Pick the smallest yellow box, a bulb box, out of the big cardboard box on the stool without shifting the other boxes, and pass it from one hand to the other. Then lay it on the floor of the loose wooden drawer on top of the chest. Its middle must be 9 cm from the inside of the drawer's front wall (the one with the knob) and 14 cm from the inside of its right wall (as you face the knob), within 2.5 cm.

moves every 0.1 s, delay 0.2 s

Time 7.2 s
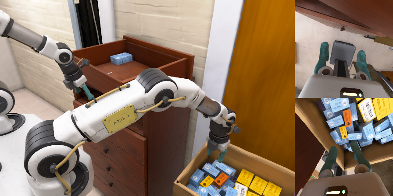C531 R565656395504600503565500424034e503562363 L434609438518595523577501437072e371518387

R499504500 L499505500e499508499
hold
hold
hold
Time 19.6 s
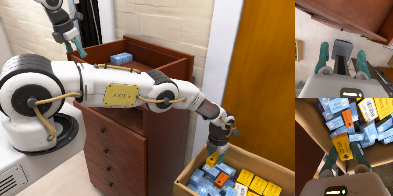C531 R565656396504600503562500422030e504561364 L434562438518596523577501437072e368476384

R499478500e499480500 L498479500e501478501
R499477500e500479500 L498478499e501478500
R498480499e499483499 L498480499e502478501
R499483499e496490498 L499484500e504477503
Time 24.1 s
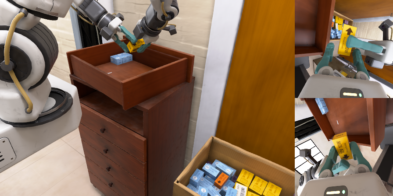C531 R490555434458570557541571443030e481472348 L486555431573565479546430445047e401467407

hold
L498499499500500500476
hold
hold
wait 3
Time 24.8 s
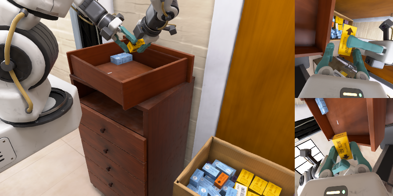C531 R490555434458570557541571443030e481472348 L486555431573565479546430445044e401468407

hold
hold
L499499499500500500495
hold
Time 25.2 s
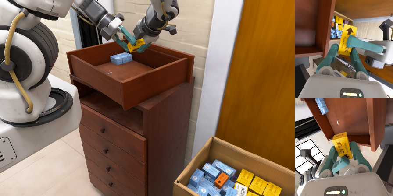C531 R490555434458570557541571443030e481472348 L486555431573565479546430445027e401468407

hold
hold
R499499499500500500514 L499499500
hold
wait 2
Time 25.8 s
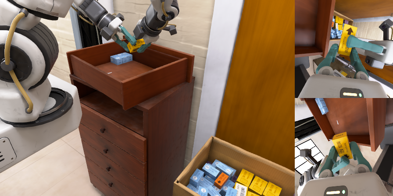C531 R490555434458570557541571443030e481472348 L486555431573565479546430445027e401468407

R499498499
R502493495
R508487490501500500500 L498499501
R517483481503500498500 L497502509502500501500
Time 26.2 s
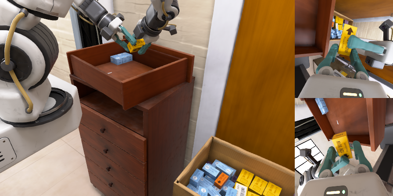C531 R490554434458570557541571443044e481472348 L486555431573565479546430445027e401468407

R524482475505500496500 L494506519504499503500
R529488473508500494500 L491510534507499506500
R531494475510500492500 L489513546509499508500
R525499481509500493500 L488516554510499509500
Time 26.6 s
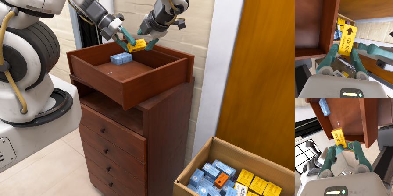C531 R498548426460569561543572446044e477469344 L485557436572567482548433443027e402468408

R517500486506500495500 L487517556511499509500
R508500493503500498500 L485517557511499509500
L485516556511499510500
L485516556511498510500
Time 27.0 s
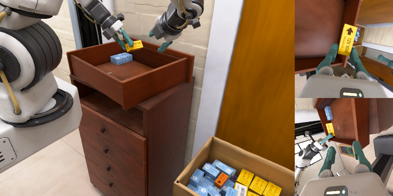C531 R507548419466565568549574454044e478469339 L481563457563577492555448435027e407473414

L486516557512498510500e519522516
L486516557512499509500e519525517
R499499499 L487517556512499509500
L486520555512499509500
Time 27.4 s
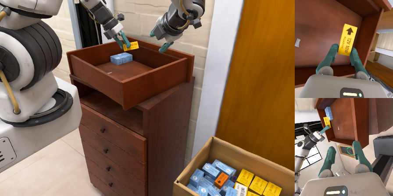C531 R507548419466565568549574454044e478469338 L475571482551586506562468429027e415482423

L487524552512498510500
L488532546511498509500
L490540538511499509500
L493546526509499507500
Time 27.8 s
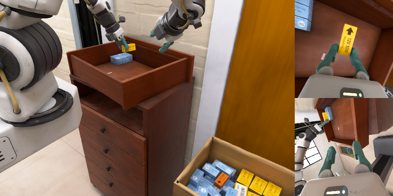C531 R507548419466565568549574454044e478469338 L471581503539590520566487426027e421495431

L495547516507499505500
L497541507505499503500
L498530502
L499520499
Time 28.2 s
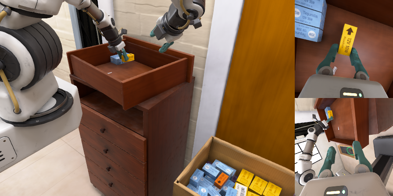C531 R507548419466565568549574454044e478469338 L469599511532590528567499426027e424509436

L499514498500500499500
L500507499
hold
hold
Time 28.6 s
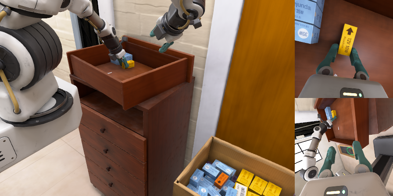C531 R507548419466565568549574454044e478469338 L469605511532590529568500426027e424513437

hold
hold
L499499499500500500521
hold
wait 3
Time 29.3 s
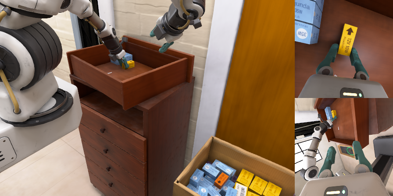C531 R507548419466565568549574454044e478469338 L469605511532590529568500426027e424513437

hold
L498498499
L496490496
L493479494e500482493
L490464490e498468487
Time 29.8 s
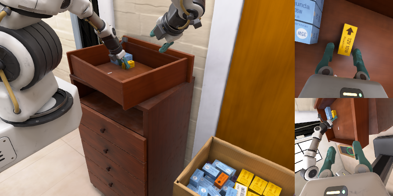C531 R507548419466565568549574454044e478469338 L469605511532590529568500426048e424512437

L486454487e495460483
L485446484e492456479
L485444484
L486445484
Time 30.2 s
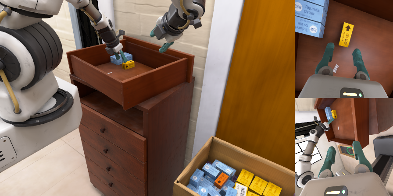C531 R507548419466565568549574454044e478469338 L466593508532590530568500426048e423501433

L487449486
L489460489
L492472492
L496486496
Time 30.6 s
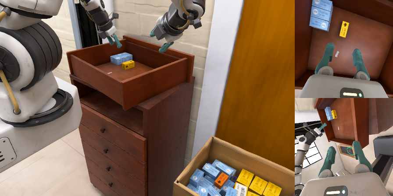C531 R507548419466565568549574454044e478469338 L460570501532590530567500426048e417483422

L498494498
hold
hold
hold
